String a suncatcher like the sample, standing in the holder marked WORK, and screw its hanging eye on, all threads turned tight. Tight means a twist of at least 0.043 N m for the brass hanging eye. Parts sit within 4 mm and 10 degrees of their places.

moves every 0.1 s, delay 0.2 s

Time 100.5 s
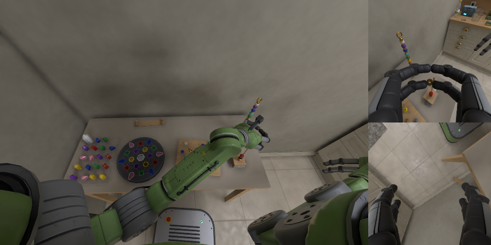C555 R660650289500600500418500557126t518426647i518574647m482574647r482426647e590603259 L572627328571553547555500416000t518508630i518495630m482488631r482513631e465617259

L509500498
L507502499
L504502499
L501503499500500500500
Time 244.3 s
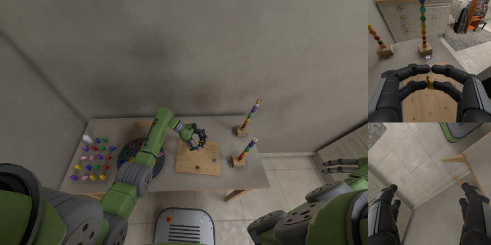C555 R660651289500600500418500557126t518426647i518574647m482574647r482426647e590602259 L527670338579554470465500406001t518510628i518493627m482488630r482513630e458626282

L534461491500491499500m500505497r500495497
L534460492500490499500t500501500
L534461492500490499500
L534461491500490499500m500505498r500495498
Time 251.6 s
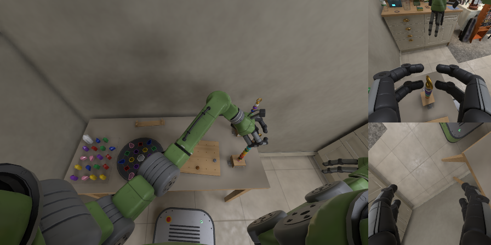C555 R660651289500600500418500557126t518426647i518574647m482574647r482426647e590602259 L579632324577559477474496404021t518519631i518482630m482481631r482519631e480610282

L500500500498488513500
L500501500498488514500
L500500500498489514500
L500500501499488514500
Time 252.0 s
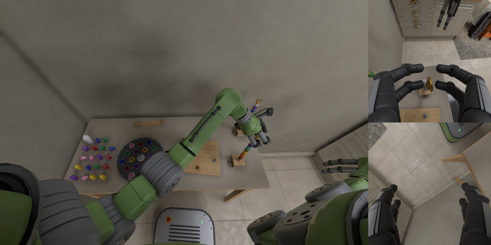C555 R660651289500600500418500557126t518426647i518574647m482574647r482426647e589602259 L579633325569571485490490401021t518519631i518482630m482481631r482519631e482607281

L500501501499488514500
L500501500498488514500
L500501500498488514500
L499501500498489514500
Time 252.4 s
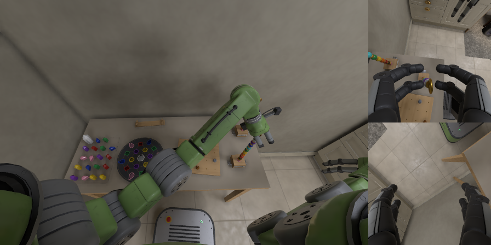C555 R660651289500600500418500557126t518426647i518574647m482574647r482426647e589602259 L579634326554584494510487401021t518519631i518482630m482481631r482519631e488601281

L499502501498489514500
L499501501498488513500e520484505
L499501501498488513500e521487506
L498501500498488514500e522486507
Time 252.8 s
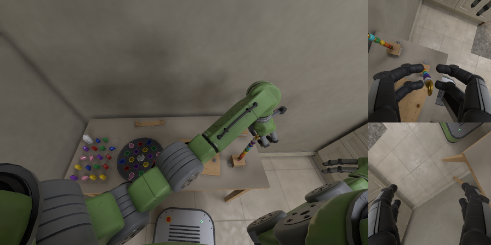C555 R660651289500600500418500557126t518426647i518574647m482574647r482426647e589602259 L579635327533594499532488406021t518519631i518482630m482481631r482519631e498591283

L498500500499488514500e522485507
Re502499501 L499501500499490512500e521487506
L498501500499491510500e518488506
L497500500499492509500
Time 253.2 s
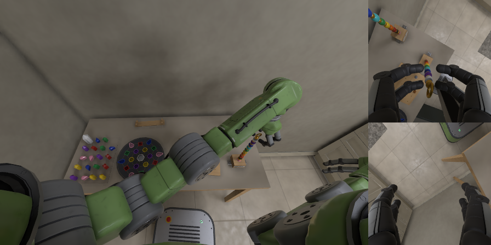C555 R660650289500600500418500557126t518426647i518574647m482574647r482426647e589601259 L578635328513599501550494414021t518519631i518482630m482481631r482519631e507585286

L497499499499494507500
L498499499499497504500
hold
hold
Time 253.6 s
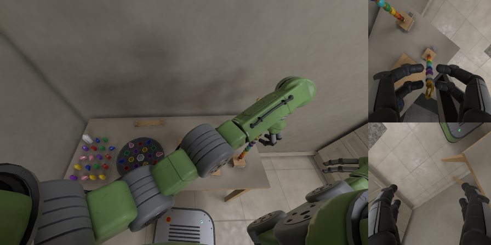C555 R660650289500600500418500557126t518426647i518574647m482574647r482426647e589601259 L577636328501600500559500419021t518519631i518482630m482481631r482519631e511579287

hold
Le501511500
hold
hold
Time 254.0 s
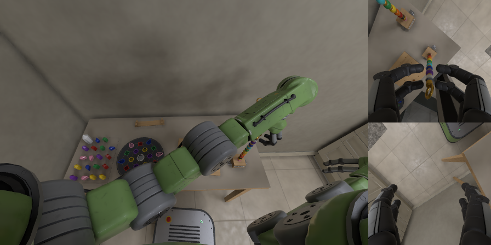C555 R660650289500600500418500557126t518426647i518574647m482574647r482426647e589601259 L577636328500600500559500419021t518519631i518482630m482481631r482519631e512579287

L500499499
Lt500494500i500505500m500505500r500495500
L499499499
Lm500505500r500495500
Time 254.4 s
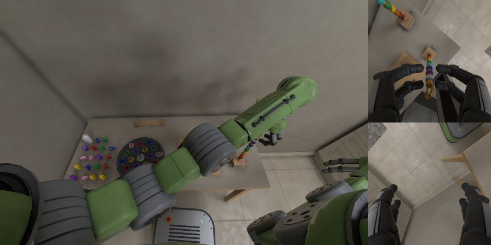C555 R660650289500600500418500557126t518426647i518574647m482574647r482426647e589601259 L578636328500600500559500419021t518519631i518482630m482481631r482519631e512580288

Lt500497500i500504500m500505500r500495500
Lt500500499i500502499m500503499r500497499e501509500
Lt500498497i500505497m500506496r500494496e501508500
Lt500496497i500509495m500510494r500490494
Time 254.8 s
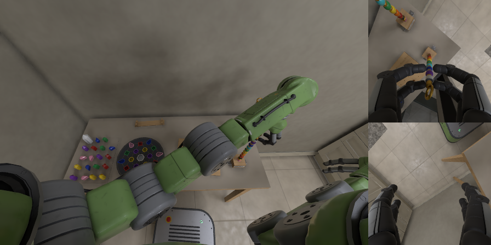C555 R660650289500600500418500557126t518426647i518574647m482574647r482426647e589601259 L578636328500600500559500419009t518512631i518487630m482486631r482513631e512581288

Lt500495496i500510494m500511493r500489493
Lt500496498i500507496
Lt500499499i500503499m500510495
L499498497500508500500t500501501i500498502m500507497r500493497
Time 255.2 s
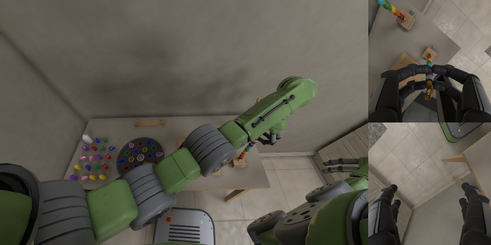C555 R660650289500600500418500557126t518426647i518574647m482574647r482426647e589601259 L578636328500600500559500419000t518509627i518495626m482488630r482512630e512582288

L500498495501523500500t500505503i500493504m500501500r500499500
L500498493501538500500
L499499491500549500500t500501503i500495504m500502501r500499501
L498500490500554500500i500498502r500498500
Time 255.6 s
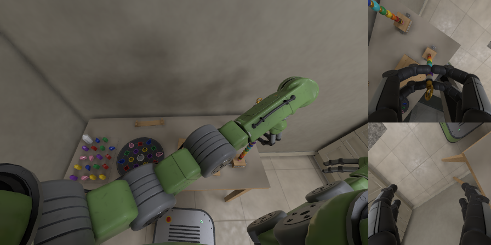C555 R660650289500600500418500557126t518426647i518574647m482574647r482426647e589601259 L578636327500600500539500408003t518511629i518492628m482487630r482513630e512583287

L497499490500556500500m500503500r500497500
L495500491500557500500t500499500m500504499
L493500491500557500500r500496499
L492500492500556501500
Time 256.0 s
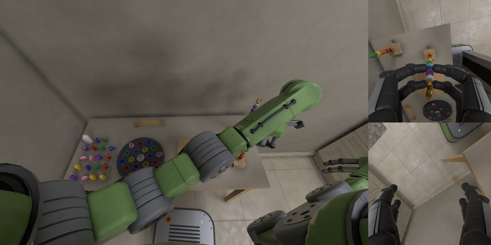C555 R660650289500600500418500557126t518426647i518574647m482574647r482426647e589601259 L578636324501600500460500408007t518511631i518489631m482487632r482513632e512589285

L491500494500556501500m500504498r500496498
L491500496500557500500m500505498r500495498
L490500498500557500500
L490499499500556500500m500505498e496505500
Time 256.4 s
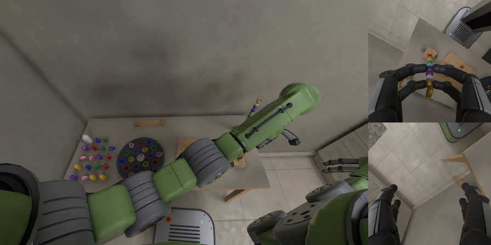C555 R660650289500600500418500557126t518426647i518574647m482574647r482426647e589601259 L575636321500600500405500470006t518511631i518489631m482487632r482513632e510594284

Re502503501 L490499501500556501500r500495498e495498500
L491500503501557501500r500494497e496498502
L492500504501557500500m500506497e498499502
L494499505500556500500e498500503
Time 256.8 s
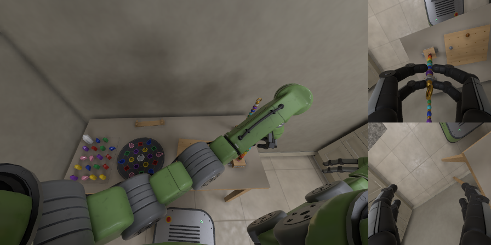C555 R660651289500600500418500557126t518426647i518574647m482574647r482426647e589603259 L572637322500600500415500552006t518511631i518489631m482487632r482513632e507596283

L495499506500556500500r500494497e500499506
L496499507500557500500r500493497e501498505
L498499507501557500500m500507497e502497506
L500499507501557500500
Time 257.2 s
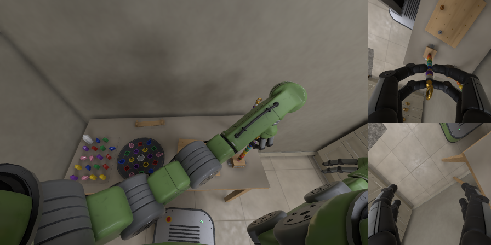C555 R660651289500600500418500557126t518426647i518574647m482574647r482426647e589603259 L570637325501600500483500599006t518511631i518489631m482488631r482513631e506596285

L502499507501557500500m500507496
L504499506501557500500r500493496
L505499504501557500500r500492496
L505499503501557500500m500507496
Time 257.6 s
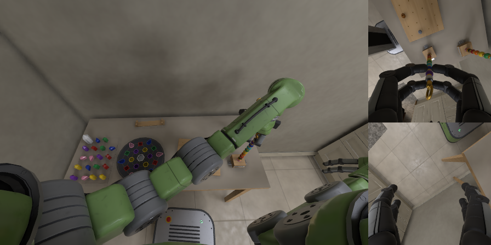C555 R660651289500600500418500557126t518426647i518574647m482574647r482426647e589602259 L571637328500600500563500577006t518511631i518489631m482488631r482512631e509596288

L506499501500556500500
L506499499500552500500m500508496r500492496
L505498498501544500500
L503498498501531499500t500506500i500494500m500502496r500498496
